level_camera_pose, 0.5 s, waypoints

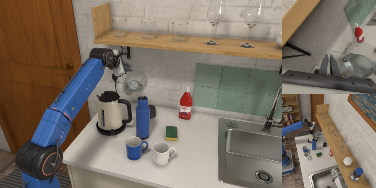R -64 492 1149, 43 52 73, 29 69 -66, 10. Camera 1751, -1 50 87, 100 1 0
R484623537543552573529569434010

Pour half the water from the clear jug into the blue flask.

R485622536543550575528572436000
